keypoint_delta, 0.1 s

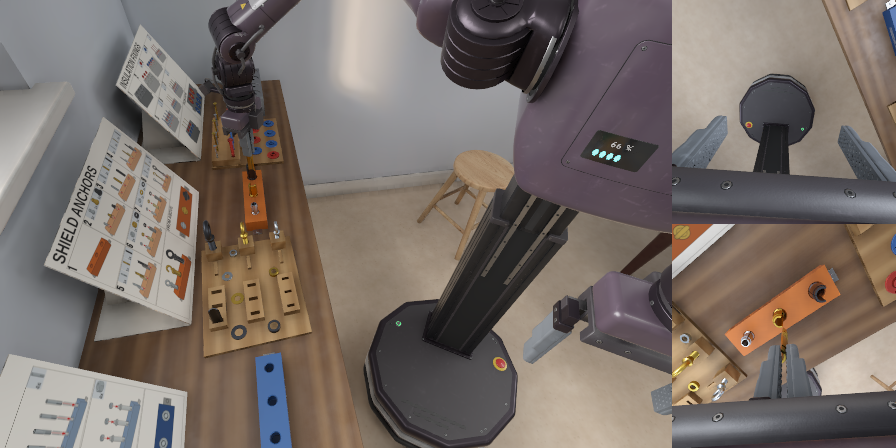R -194 547 729, 0 100 0, 29 0 96, 5. L 276 345 121, 0 100 0, -92 0 39, 110. Base. Camera 730, 4 75 67, 100 -5 0

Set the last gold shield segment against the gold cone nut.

R500529505500501505498501497 L500500500500500499500500499 B500500500
